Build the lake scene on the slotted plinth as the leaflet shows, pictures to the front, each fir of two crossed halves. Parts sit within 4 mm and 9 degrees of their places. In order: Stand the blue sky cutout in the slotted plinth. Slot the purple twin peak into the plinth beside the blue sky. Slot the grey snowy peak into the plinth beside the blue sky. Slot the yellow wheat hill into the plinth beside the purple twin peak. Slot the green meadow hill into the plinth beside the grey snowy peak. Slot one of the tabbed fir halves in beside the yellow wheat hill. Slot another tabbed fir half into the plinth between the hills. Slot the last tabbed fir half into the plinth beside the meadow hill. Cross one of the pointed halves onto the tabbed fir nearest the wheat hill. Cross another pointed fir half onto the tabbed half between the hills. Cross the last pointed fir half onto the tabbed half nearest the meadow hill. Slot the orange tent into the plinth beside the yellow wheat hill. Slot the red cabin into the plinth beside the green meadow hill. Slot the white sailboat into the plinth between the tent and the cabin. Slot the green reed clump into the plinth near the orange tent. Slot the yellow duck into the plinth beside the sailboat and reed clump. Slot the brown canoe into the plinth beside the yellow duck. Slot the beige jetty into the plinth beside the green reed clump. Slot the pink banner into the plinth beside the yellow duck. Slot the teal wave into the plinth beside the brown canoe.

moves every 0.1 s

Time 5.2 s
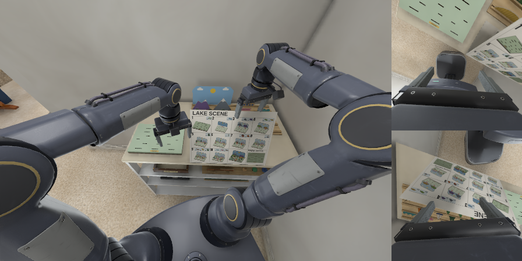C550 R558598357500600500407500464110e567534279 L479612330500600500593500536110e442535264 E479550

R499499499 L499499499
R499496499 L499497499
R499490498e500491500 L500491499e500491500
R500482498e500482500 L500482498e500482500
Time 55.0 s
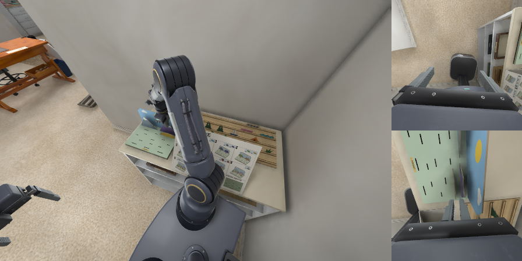C552 R457652383501600504534496594013e489544329 L386612259500600500553500585110e429533197 E442552

R540468504499500500500
R547479504
R552492501499500500500
R551502496499500500509
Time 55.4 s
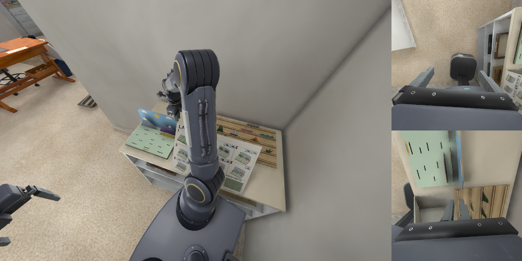C552 R476643385501600503534497594013e502539325 L386612259500600500553500585110e429533197 E442552

R550510491499500500500
R548515487499500500500
R547519483499500500500
R545521480499500500500
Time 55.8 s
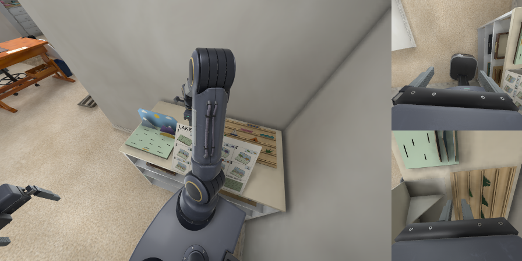C552 R497649380501600501534498594022e510537323 L386612259500600500553500585110e429533197 E442552

R543521478499500500500
R541521476
R540522475
R537520476500500500500
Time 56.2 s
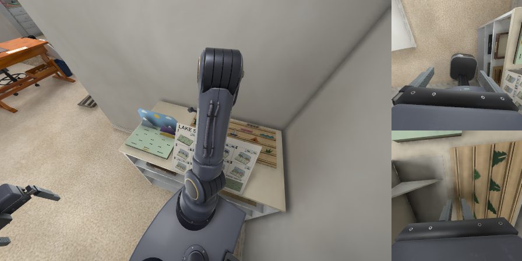C552 R515659370500600501534499594022e514538323 L386612259500600500553500585110e429533197 E442552

R533518478
R529516480
R523512484
R518509487499500500500
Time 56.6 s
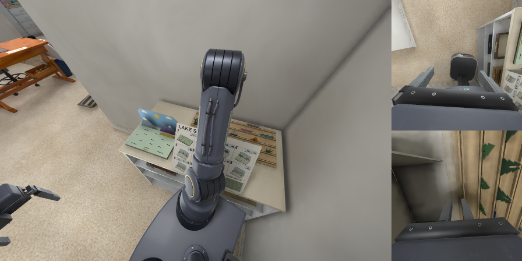C552 R528666362500600501534499594022e516539325 L386612259500600500553500585110e429533197 E442552

R513506490
R508504493500500500500
R504502497
R502500499
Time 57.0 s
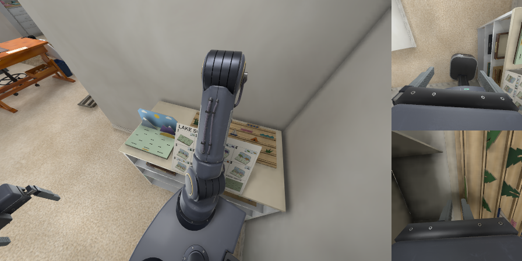C552 R532668360500600500534500594022e517540327 L386612259500600500553500585110e429533197 E442552

hold
hold
R502502504
R504505509
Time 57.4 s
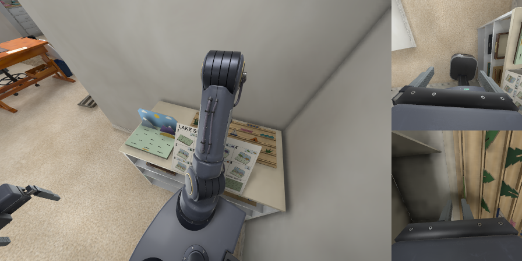C552 R532669361500600500534500594022e517541328 L386612259500600500553500585110e429533197 E442552

R506509513
R507512515
R505515510
R503515504
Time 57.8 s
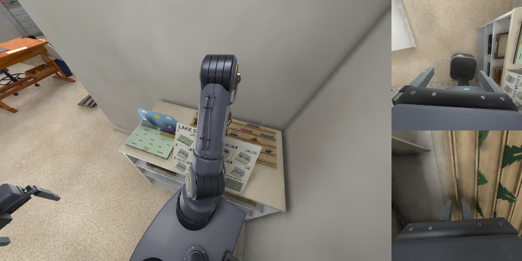C552 R534675366500600500534500594022e516546335 L386612259500600500553500585110e429533197 E442552

R501512501
R501508499
R501503499
hold
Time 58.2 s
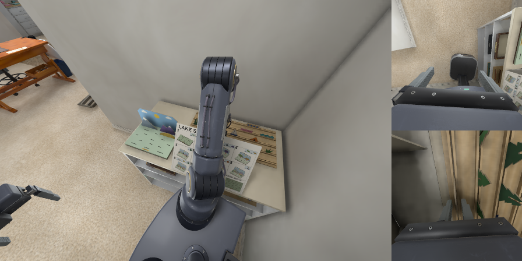C552 R535678367500600500534500594022e517548339 L386612259500600500553500585110e429533197 E442552

hold
R500499498500500501478
hold
hold
hold
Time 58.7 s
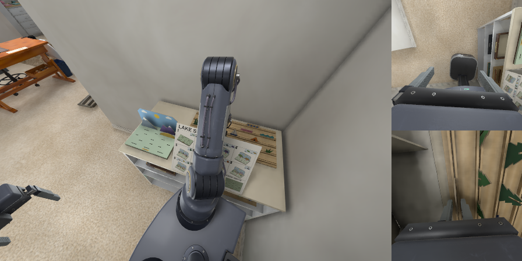C552 R534678366499600500534500594012e517548339 L386612259500600500553500585110e429533197 E442552

hold
hold
R500495499
R500489499
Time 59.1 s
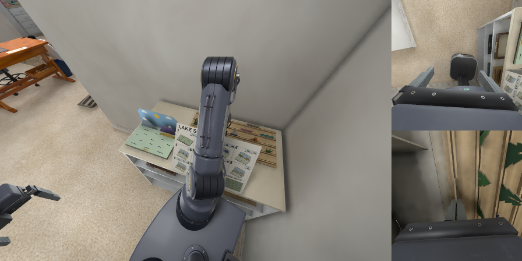C552 R534677366499600500534500594002e517548338 L386612259500600500553500585110e429533197 E442552

R497481500
R493476502
R483472505
R472468510
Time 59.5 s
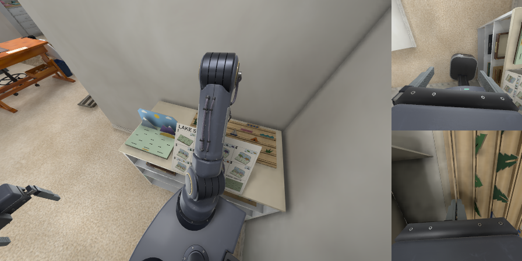C552 R530668368499600500534500594002e515542331 L386612259500600500553500585110e429533197 E442552

R463468512
R459470514
R456471514501500499500
R454473514
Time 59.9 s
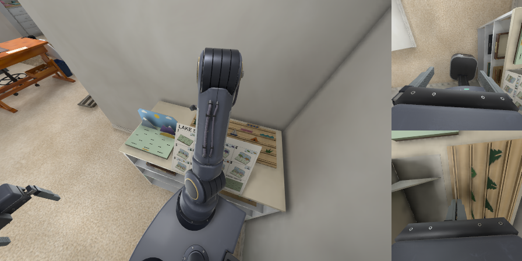C552 R513655374500600500534500594002e514537322 L386612259500600500553500585110e429533197 E442552

R453476512
R451478512
R450481512
R449484511501500500500e485503506
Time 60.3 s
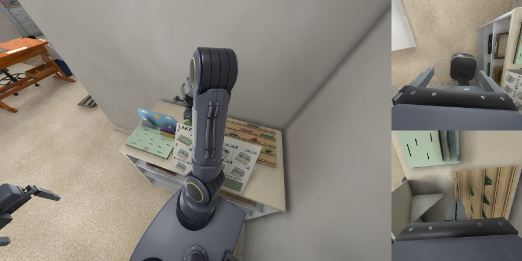C552 R492646380501600501534499594002e509537322 L386612259500600500553500585110e429533197 E442552

R448488510
R447493509
R446499508501500500500
R446505508
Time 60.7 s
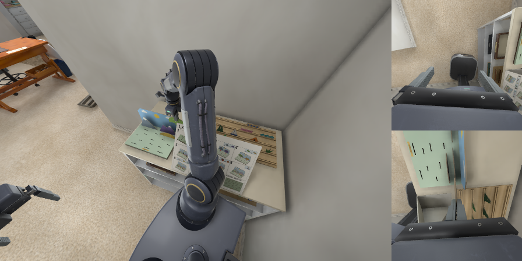C552 R469642384501600502534498594002e498540326 L386611259500600500553500585110e429533197 E442552

R448510508
R449514507501500501500
R449517508502500500500
R451519509
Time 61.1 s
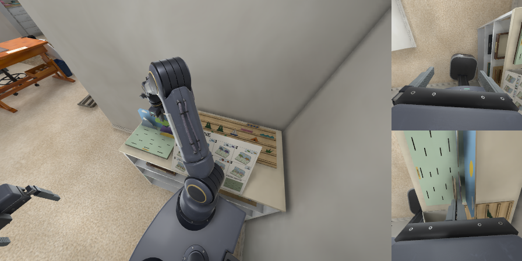C552 R446648388502600503534497594002e482547331 L386611259500600500553500585110e429533197 E442552

R451521510
R453522512501500501500
R455522512
R457522512
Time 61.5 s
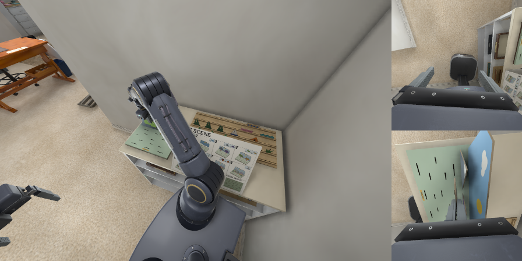C552 R426658393502600503534496594002e466561336 L386611259500600500553500585110e429533197 E442552

R462522512
R468520511501500500500
R477518508
R486517505
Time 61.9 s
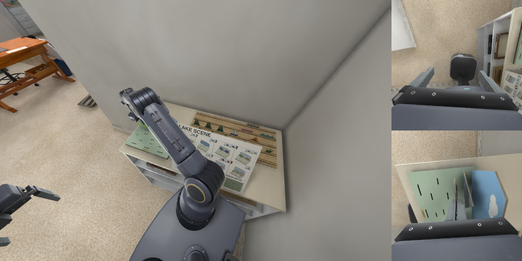C552 R411667397502600504534496594002e456576340 L386611259500600500553500585110e430533196 E442552

R494515503
R498512501
R500507500
hold
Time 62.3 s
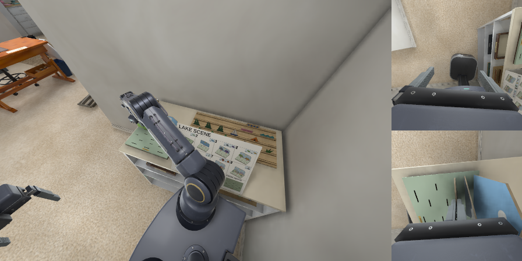C552 R409673398502600504534496594002e454581341 L386611259500600500553500585110e430533196 E442552

hold
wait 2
R501500500
R501502500
R501504499
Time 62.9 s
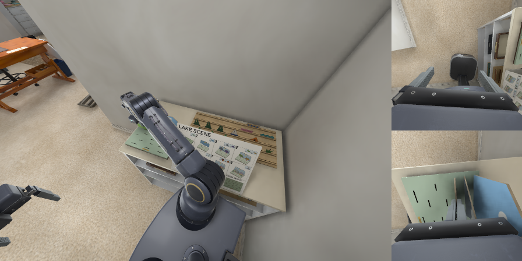C552 R409674399502600504534496594002e454582342 L386611259500600500553500585110e429533196 E442552

R500505499
hold
hold
hold
R501499499
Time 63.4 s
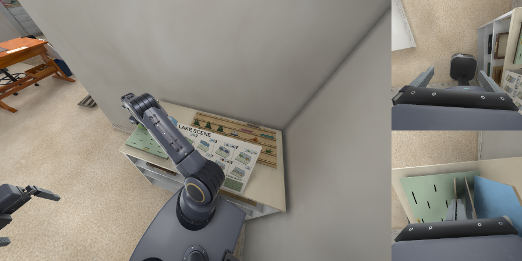C552 R409675399502600504534496594002e454582342 L386611259500600500553500585110e429533196 E442552

hold
R501501499
R501504500
R501505500500500500511
hold
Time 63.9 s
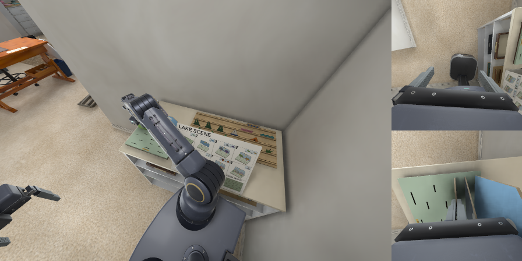C552 R409677399502600504534496594002e454584342 L386611259500600500553500585110e429533196 E442552

R501500499
hold
hold
hold
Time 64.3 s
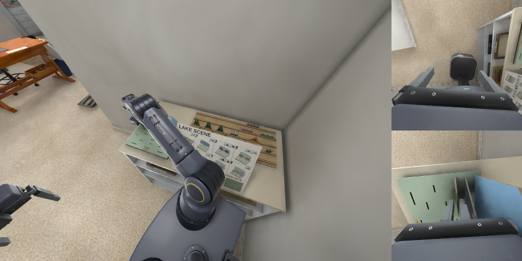C552 R409677399502600504534496594013e454583342 L386611259500600500553500585110e429533196 E442552

R500495499
R501489499
R501478498
R501467498
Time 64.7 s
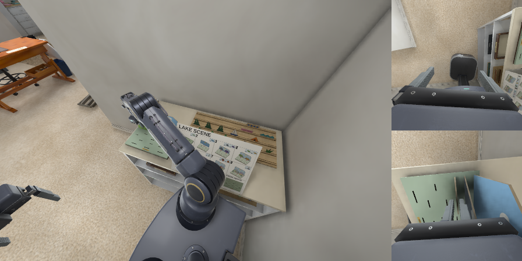C552 R409672398502600504534496594013e454581341 L386611259500600500553500585110e430533196 E442552

R505459498
R513453498e517471495
R524455498
R535459499
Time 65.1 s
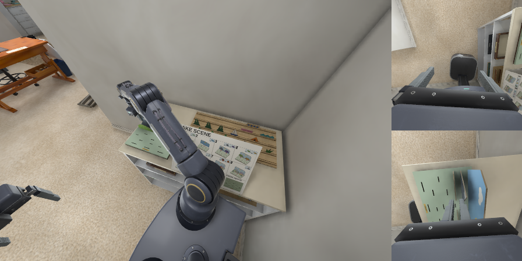C552 R415654398502600504534495594013e461568339 L386611259500600500553500585110e430533196 E442552

R542468499
R546475501499500500500
R550481502
R553486503499500500500
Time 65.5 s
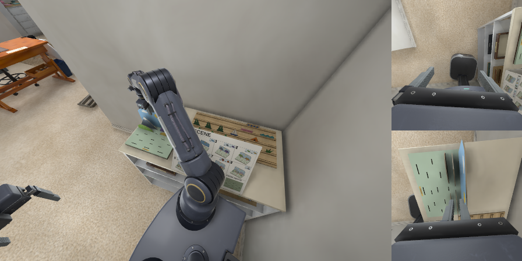C552 R434643399501600504534496594013e475555336 L386611259500600500553500585110e429533197 E442552

R552493503499500500509
R553499505499500500500
R553506505499500500500
R551513504498500500500
